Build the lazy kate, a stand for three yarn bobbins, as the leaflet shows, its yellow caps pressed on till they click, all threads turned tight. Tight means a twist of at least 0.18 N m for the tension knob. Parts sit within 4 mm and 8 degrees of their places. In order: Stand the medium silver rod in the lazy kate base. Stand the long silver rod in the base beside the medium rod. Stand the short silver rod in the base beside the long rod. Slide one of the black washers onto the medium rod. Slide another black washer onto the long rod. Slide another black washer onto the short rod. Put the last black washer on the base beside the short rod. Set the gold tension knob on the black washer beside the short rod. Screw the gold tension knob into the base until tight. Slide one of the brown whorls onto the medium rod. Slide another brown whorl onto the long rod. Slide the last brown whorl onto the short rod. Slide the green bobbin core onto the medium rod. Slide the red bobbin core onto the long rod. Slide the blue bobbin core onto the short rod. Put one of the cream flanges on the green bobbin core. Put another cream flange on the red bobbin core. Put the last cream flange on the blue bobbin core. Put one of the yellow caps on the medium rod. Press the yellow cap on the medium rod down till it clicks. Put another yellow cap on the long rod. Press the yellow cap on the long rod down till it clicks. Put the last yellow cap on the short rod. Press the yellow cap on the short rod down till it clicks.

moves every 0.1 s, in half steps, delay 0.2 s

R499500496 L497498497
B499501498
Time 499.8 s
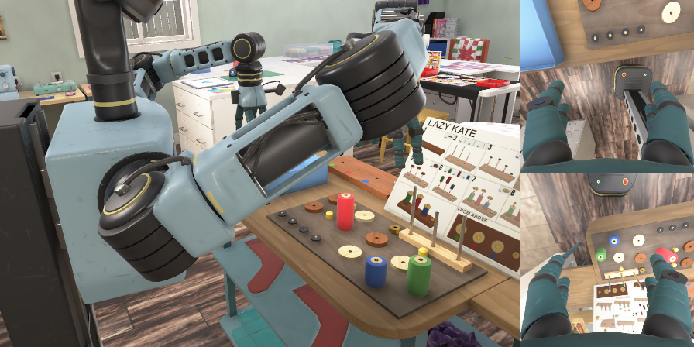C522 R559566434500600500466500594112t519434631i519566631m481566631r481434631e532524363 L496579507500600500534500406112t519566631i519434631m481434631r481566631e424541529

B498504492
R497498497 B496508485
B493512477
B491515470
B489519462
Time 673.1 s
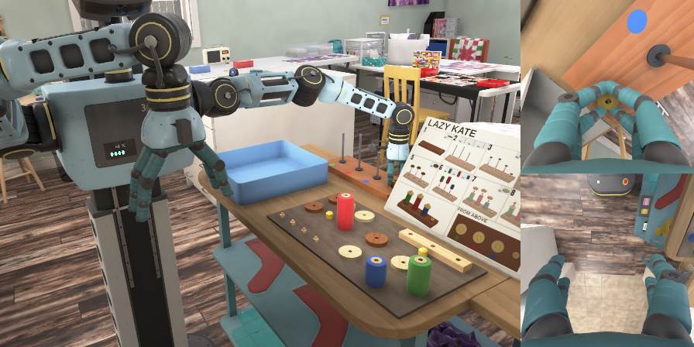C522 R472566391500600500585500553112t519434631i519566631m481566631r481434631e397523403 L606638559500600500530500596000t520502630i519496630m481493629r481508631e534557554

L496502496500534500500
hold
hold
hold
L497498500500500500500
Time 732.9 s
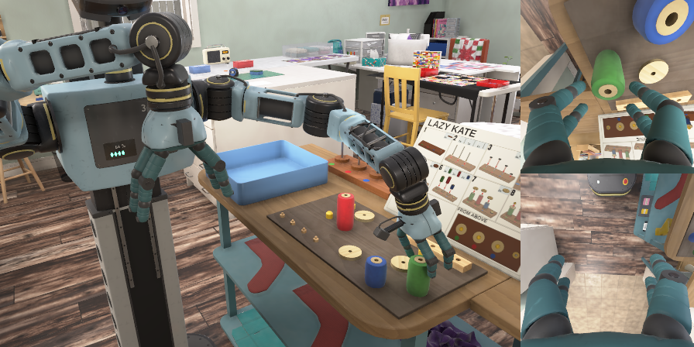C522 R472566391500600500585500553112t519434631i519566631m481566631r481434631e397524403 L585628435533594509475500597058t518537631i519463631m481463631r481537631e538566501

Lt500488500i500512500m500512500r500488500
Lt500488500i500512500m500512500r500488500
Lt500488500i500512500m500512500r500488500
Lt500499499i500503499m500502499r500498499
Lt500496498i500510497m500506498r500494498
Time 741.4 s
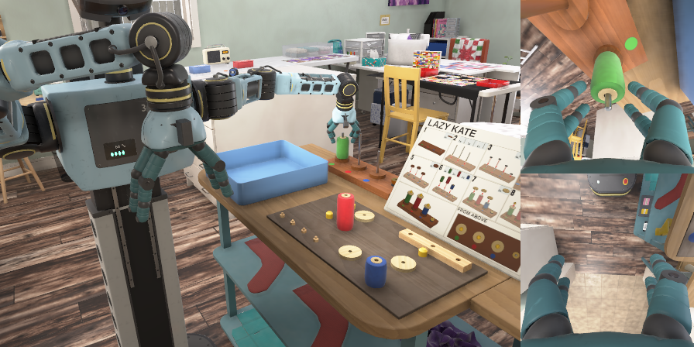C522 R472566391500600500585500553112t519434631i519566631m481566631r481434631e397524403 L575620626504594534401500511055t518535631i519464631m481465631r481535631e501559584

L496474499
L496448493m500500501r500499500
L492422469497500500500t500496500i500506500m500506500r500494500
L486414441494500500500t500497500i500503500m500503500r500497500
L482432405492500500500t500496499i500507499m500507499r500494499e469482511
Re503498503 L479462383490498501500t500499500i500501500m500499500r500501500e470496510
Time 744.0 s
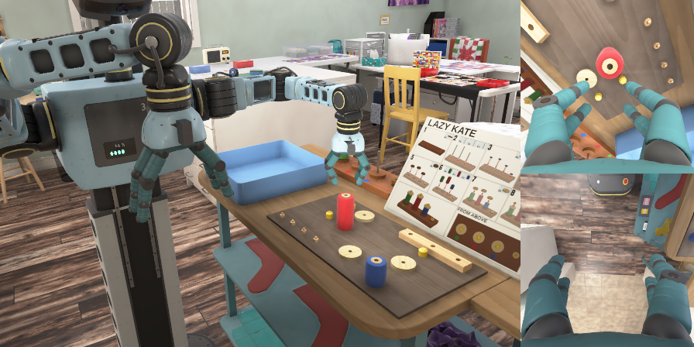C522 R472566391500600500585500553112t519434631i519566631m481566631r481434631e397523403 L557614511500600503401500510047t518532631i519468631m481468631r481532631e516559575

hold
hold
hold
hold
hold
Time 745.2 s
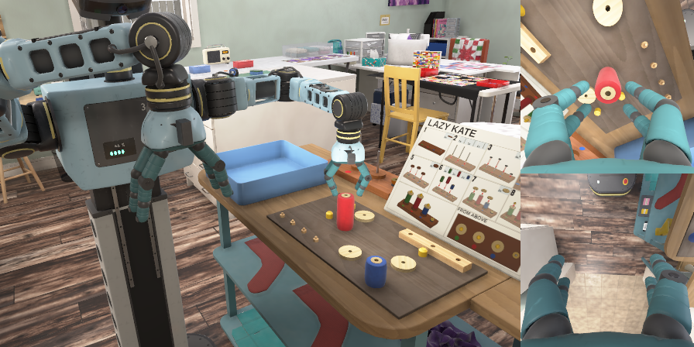C522 R472566391500600500585500553112t519434631i519566631m481566631r481434631e397523403 L556619504500600500401500510047t518532631i519468631m481468631r481532631e519559572

hold
hold
Lt500494500i500506500m500506500r500494500
Lt500488500i500512500m500512500r500488500
L497498500t500488500i500512500
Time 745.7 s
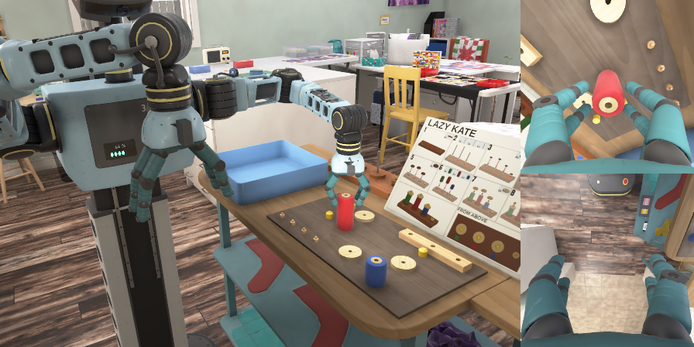C522 R472566391500600500585500553112t519434631i519566631m481566631r481434631e397523403 L556625505500600500401500510047t518531631i519468631m481468631r481532631e520559571

Lt500496500i500505500m500504500r500495500
Lt500497499i500506499m500506499r500494499
Lt500493497i500511496m500512496r500489496
Lt500490497i500515495m500516495r500485495
Lt500491497i500514495
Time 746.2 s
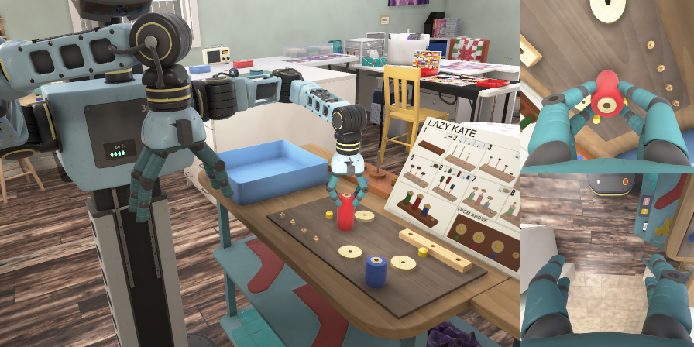C522 R472566391500600500585500553112t519434631i519566631m481566631r481434631e397523403 L556625504500600500401500510025t518521631i519479631m481479631r481521631e520559571

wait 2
L499476507
L503454517
L511440548
L521438581
L528442605e448506538
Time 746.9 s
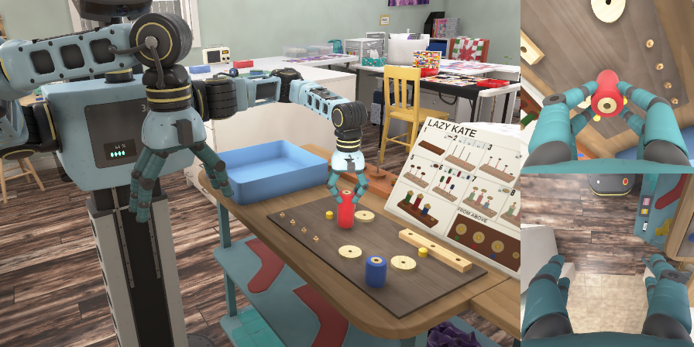C522 R472566391500600500585500553112t519434631i519566631m481566631r481434631e397523403 L556622505500600500401500510022t519519630i519481630m481481630r481520630e519559572

L532446617e450508533
L534448622e452510528
L534448622503500500500
L534448622
L532450623
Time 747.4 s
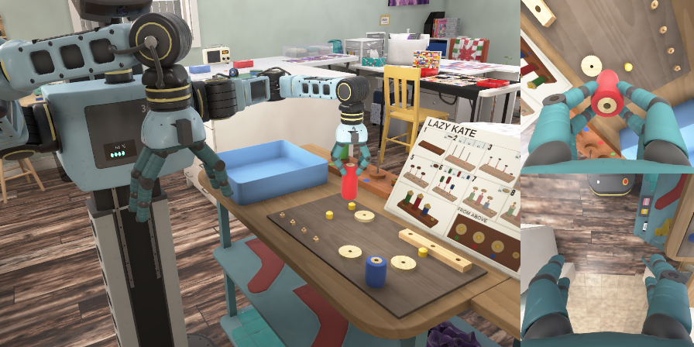C522 R472566391500600500585500553112t519434631i519566631m481566631r481434631e397524403 L563610526500600499401500510022t519519630i519481630m481481630r481520630e508561580

L534450624e480476511
L534448624e487466510
L534448624e492454503
L534446622e501460499
L534448622e513462493
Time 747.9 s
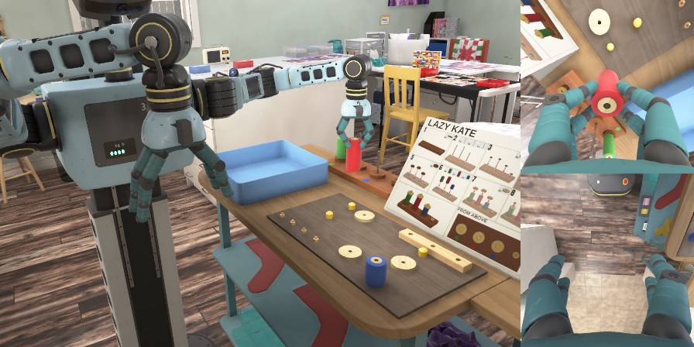C522 R472566391500600500585500553112t519434631i519566631m481566631r481434631e397523403 L571599552500600499401500510022t519519630i519481630m481481630r481520630e502558583

L534448622e517458489
L535448623e527458482
L535446623
L535448620
L533456615
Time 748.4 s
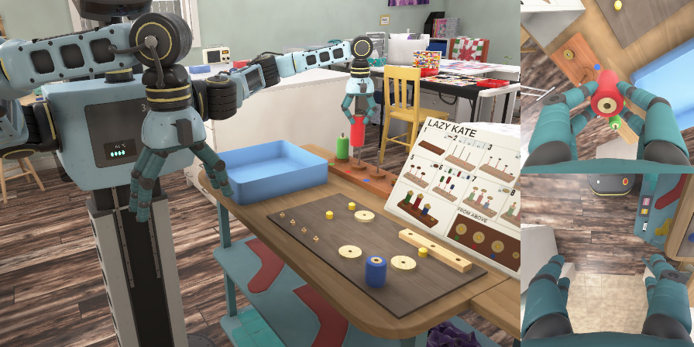C522 R472566391500600500585500553112t519434631i519566631m481566631r481434631e397523403 L579588578499600499401499510022t519519630i519481630m481481630r481520630e504549582

L523484588
L514512559
L506518531
L501510516
L497502506
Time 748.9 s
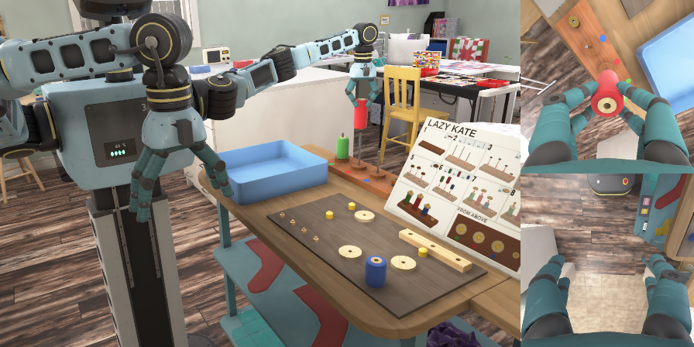C522 R472566391500600500585500553112t519434631i519566631m481566631r481434631e397523403 L585582600499600499401500510022t519519630i519481630m481481630r481520630e516544573

hold
hold
hold
hold
hold
hold
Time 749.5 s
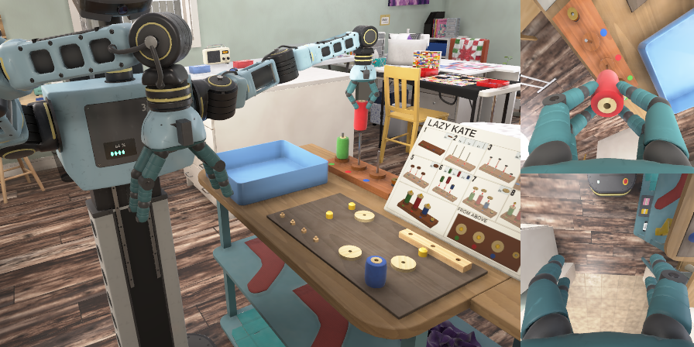C522 R472566391500600500585500553112t519434631i519566631m481566631r481434631e397523403 L586584602500600500401500510022t519519630i519481630m481481630r481520630e517545573

L497506500
L499516499
L499522499
L499528499
L497542500
L496560501
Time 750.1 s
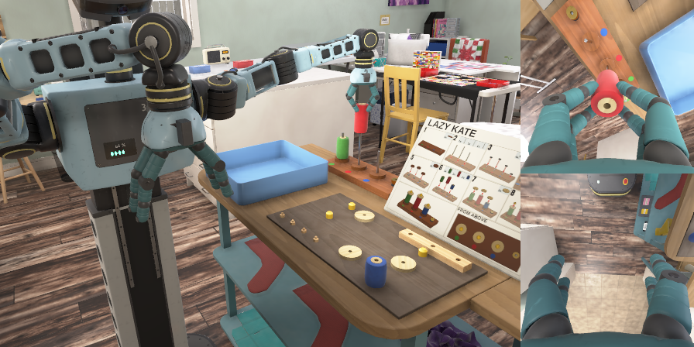C522 R472566391500600500585500553112t519434631i519566631m481566631r481434631e397523403 L586587601500600500401500510022t519519630i519481630m481481630r481520630e517546573

L496580501
L496594501
L497600500
L496594499
L496574499
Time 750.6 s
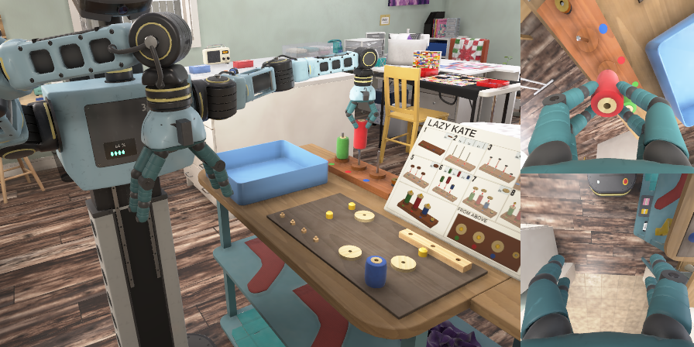C522 R472566391500600500585500553112t519434631i519566631m481566631r481434631e397523403 L587603602500600500401500510022t519519630i519481630m481481630r481520630e514552576

L496552499t500495499i501510497m501510497r501490497
L496528501t500498500i500503499m500503499r500497499
Lt500501500i500499500m500499500r500501500
Lt500503500i500497500m500497500r500503500
Lt500505500i500495500m500495500r500505500
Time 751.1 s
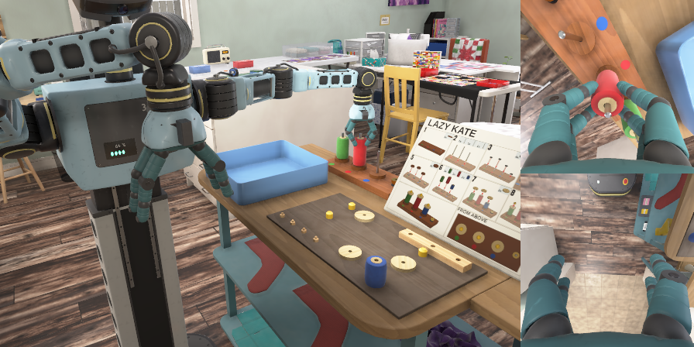C522 R472566391500600500585500553112t519434631i519566631m481566631r481434631e397523403 L586617602500600500401500510024t519520630i519480630m481480630r481520630e514557576

Lt500509500i500490500m500491500r500509500
Li500492500
hold
Lt500501501r500502501
Lm500499501
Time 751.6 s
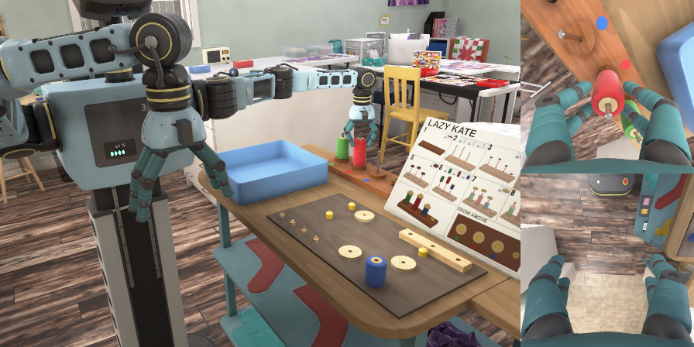C522 R472566391500600500585500553112t519434631i519566631m481566631r481434631e397523403 L587617602500600500401500510042t519529630i519471631m481471631r481529630e514557576

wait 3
L496472496
L494450486t500502500i500498501m500498500r500502500
L489436455
L483442421
L479466388
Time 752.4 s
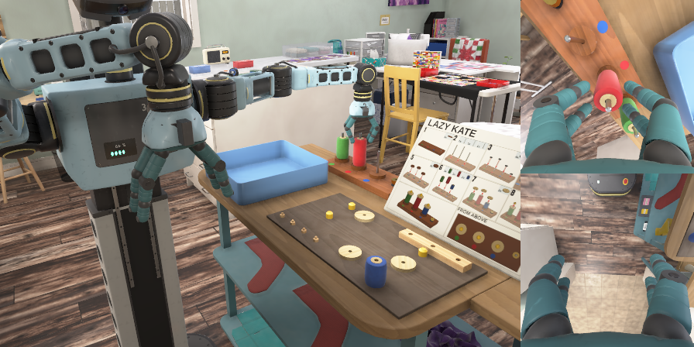C522 R472566391500600500585500553112t519434631i519566631m481566631r481434631e397523403 L586612600500600500401500510046t519531631i519469631m481469631r481531631e513556577

L475490370
L475508361
L473514360
L473516360
L473516360
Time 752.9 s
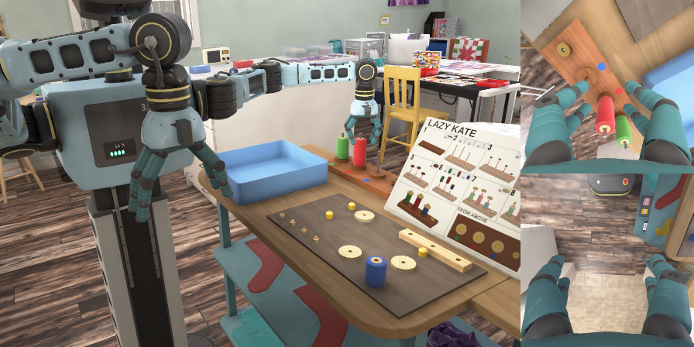C522 R472566391500600500585500553112t519434631i519566631m481566631r481434631e397523403 L582607576501600501401500510048t519531631i519468632m481468631r481532631e506554581

L473516360
L473516360
L473518360
L473518360
L475518359
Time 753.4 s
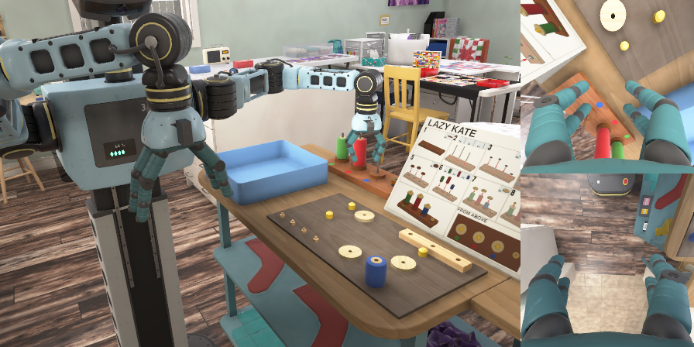C522 R472566391500600500585500553112t519434631i519566631m481566631r481434631e397523403 L577611546500600501401500510048t519531631i519468632m481468631r481532631e508554580

L473516360
L472516359
L473516360
L473516360
L473516360
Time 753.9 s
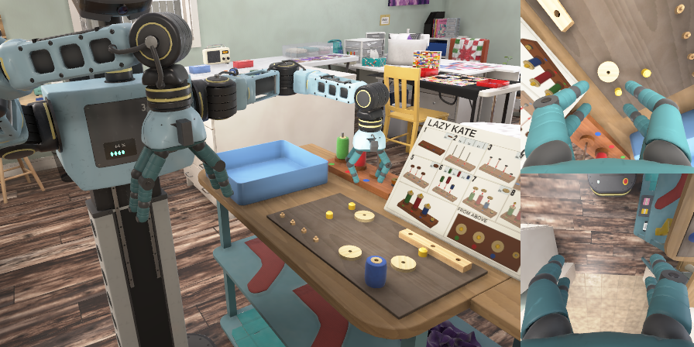C522 R472566391500600500585500553112t519434631i519566631m481566631r481434631e397523403 L572615516500600501401500510048t519531631i519468632m481468631r481532631e519554572

L473516360
L475516361
L475516361
L475514361
L473514360
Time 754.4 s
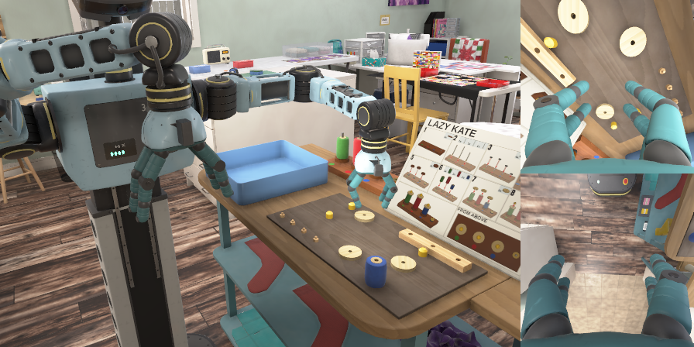C522 R472566391500600500585500553112t519434631i519566631m481566631r481434631e397523403 L567619486500600501400500510048t519531631i519468632m481468631r481532631e532556556

L475516361e535510380
L475516364e524510380
L476514368
L479510388
L483508412
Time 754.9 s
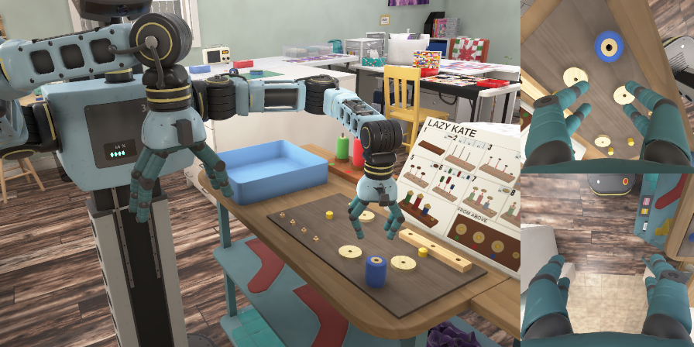C522 R472566391500600500585500553112t519434631i519566631m481566631r481434631e397523403 L562623456499600501401499510048t519532631i519468632m481468631r481532631e541559531

L489504449
hold
L497498494
hold
hold
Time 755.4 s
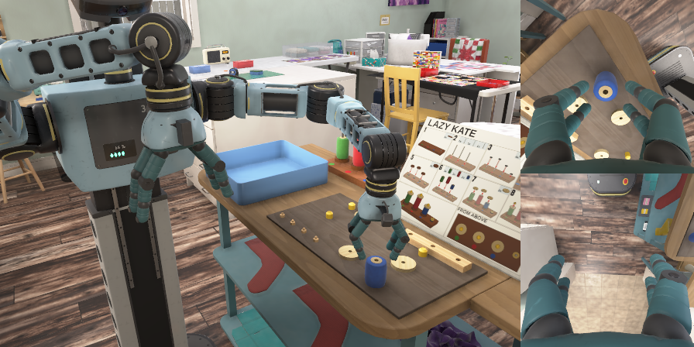C522 R472566391500600500585500553112t519434631i519566631m481566631r481434631e397523403 L560624441500600501400500510048t519532631i519468632m481468631r481532631e542561515

hold
hold
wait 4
L500510506
L504522510
L504534510
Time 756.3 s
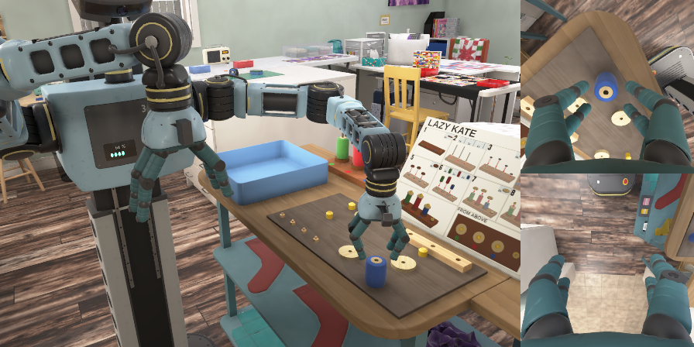C522 R472566391500600500585500553112t519434631i519566631m481566631r481434631e397523403 L560624441500600500401500510048t519532631i519468632m481468631r481532631e542561515

L501540507
L497542503
L496538501
L496524501
hold
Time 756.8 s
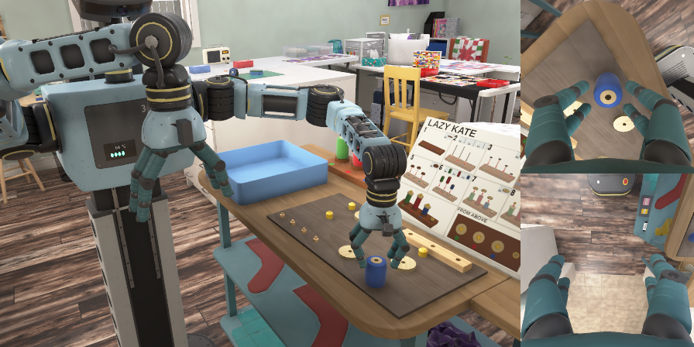C522 R472566391500600500585500553112t519434631i519566631m481566631r481434631e397523403 L561631443500600500401500510048t519532631i519468632m481468631r481532631e541563516

hold
Lt500494500i500507500m500506500r500494500
Lt500488500i500513500m500512500r500488500
Lt500487500i500513500m500512500r500488500
Lt500498499i500504499m500503499r500497499
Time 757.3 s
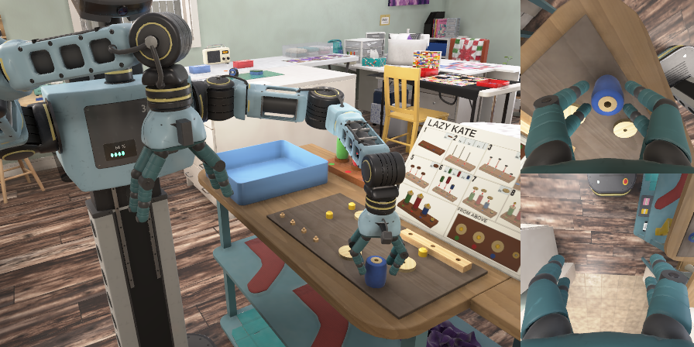C522 R472566391500600500585500553112t519434631i519566631m481566631r481434631e397523403 L561635443500600500401500510045t519530631i519469632m481469631r481531631e541564515

L497498500t500496498i500508497m500508497r500492497
Lt500492497i500514495m500514495r500486495
Lt500489497i500516495m500516495r500483495
Lr500483495
Li500511496
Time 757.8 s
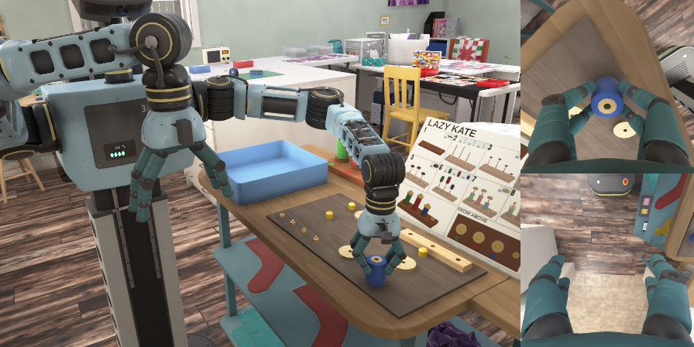C522 R472566391500600500585500553112t519434631i519566631m481566631r481434631e397523403 L561635443500600500401500510024t519520630i519480631m481478630r481523631e541564515

Li500512496m500516495r500484495
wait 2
L500476508
L503456520
L511448554
L520454588
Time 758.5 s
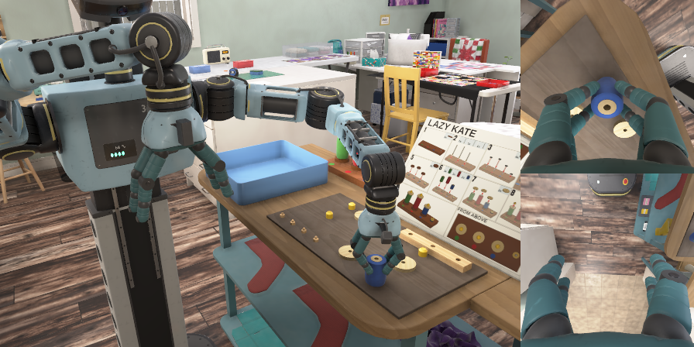C522 R472566391500600500585500553112t519434631i519566631m481566631r481434631e397523403 L561634443500600500401500510018t520517630i519483630m481478631r481522631e541564516

L527462615
L531466627
L531470630
L530470632
L530470632
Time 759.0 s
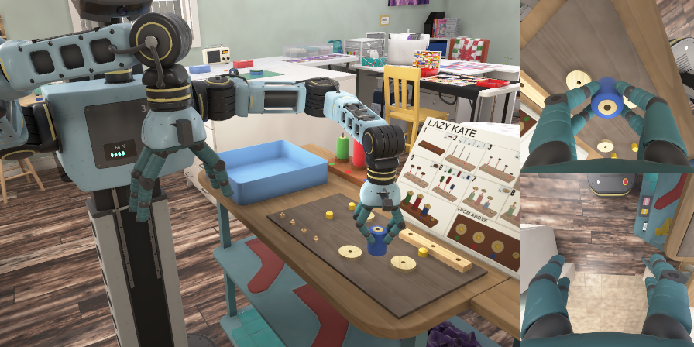C522 R472566391500600500585500553112t519434631i519566631m481566631r481434631e397523403 L566625460501600499401501510017t520517630i519483630m481478631r481523631e541560533

L531470633
L531472633
L531470633
Re503502500 L531470630e456494566
L531470630
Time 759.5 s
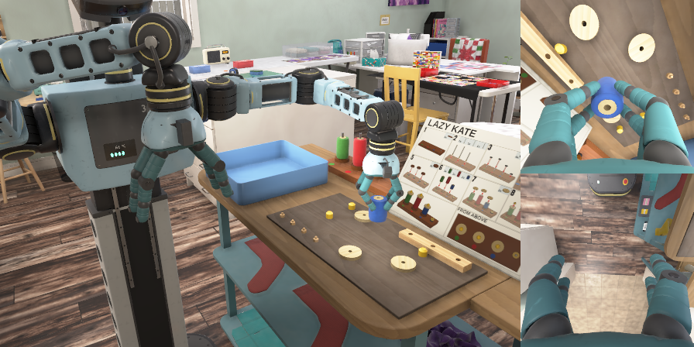C522 R472566391500600500585500553112t519434631i519566631m481566631r481434631e397524403 L573619488500600500401500510017t520517630i519483630m481478631r481523631e533557554

L531472630
L531470630
L530470632
L531470630
L531470630
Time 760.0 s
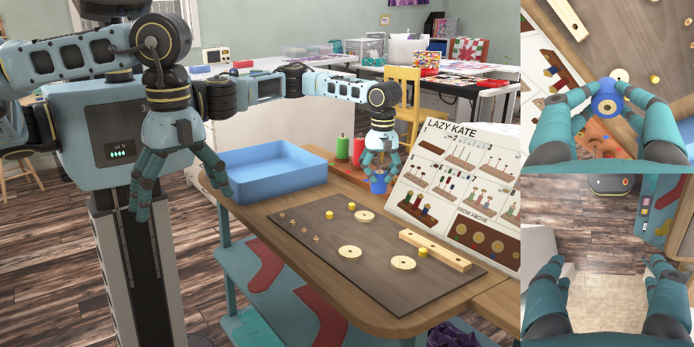C522 R472566391500600500585500553112t519434631i519566631m481566631r481434631e397524403 L581613516500600500401500510017t520517630i519483630m481478631r481523631e523555568

L531470630
L531470630e484500513
L531470630e494504506
L531470630
L531470630
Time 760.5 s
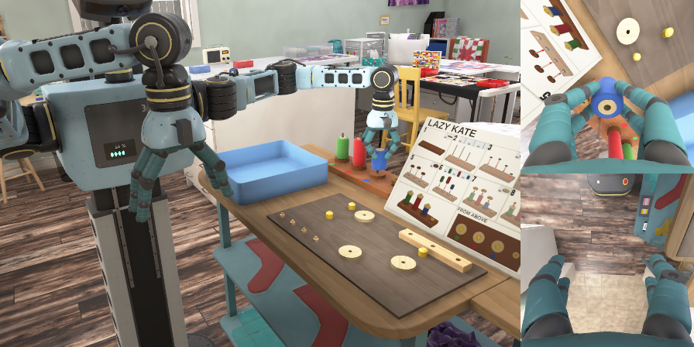C522 R472566391500600500585500553112t519434631i519566631m481566631r481434631e397524403 L588606544500600499401500510017t520517630i519483630m481478631r481523631e517554574

L530472629
L528476622
L523498593
L513520561
L506522531
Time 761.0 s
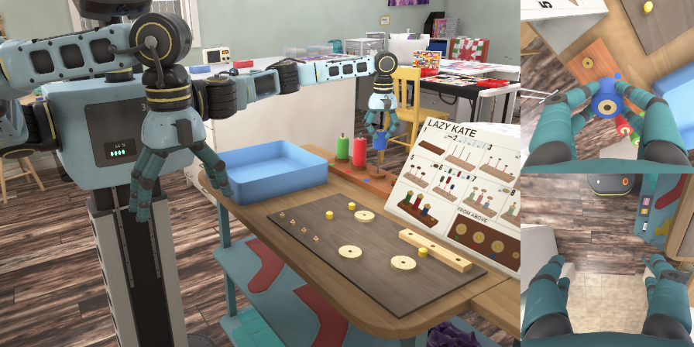C522 R472566391500600500585500553112t519434631i519566631m481566631r481434631e397523403 L595601572499600499401500510017t520517630i519483630m481478631r481523631e519554572

L501512513
hold
Lt499498499i500506498m500511497r500489497
hold
hold
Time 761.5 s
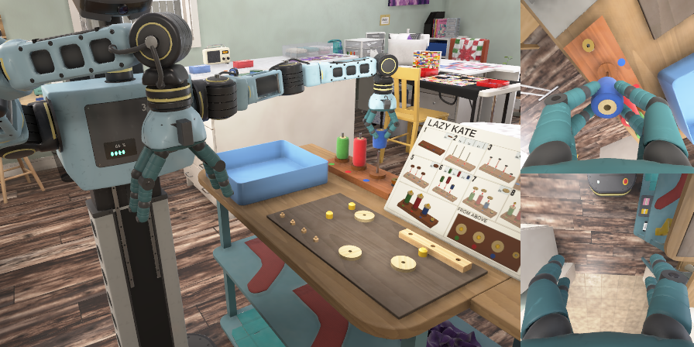C522 R472566391500600500585500553112t519434631i519566631m481566631r481434631e397523403 L597604580500600500401500510017t520517630i519483630m481478631r481523631e521554570

Lt499497499
hold
hold
L494508500
L494518500
L496524501
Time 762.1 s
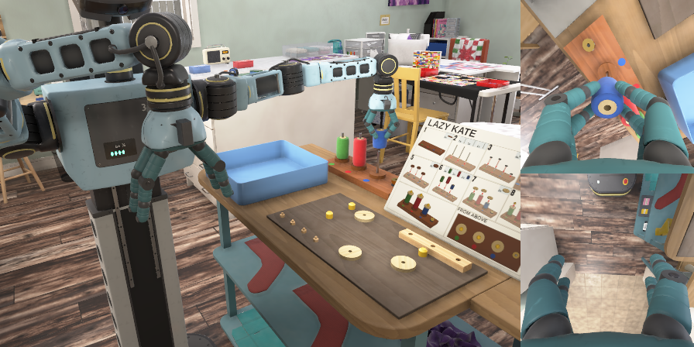C522 R472566391500600500585500553112t519434631i519566631m481566631r481434631e397523403 L598604580500600500401500510018t519518630i519483630m481478631r481523631e521554570

L497526500
L497540500
L497558500
L497574500i500507497r500487496
L497582500t499495499i500509497m500513496r500486496
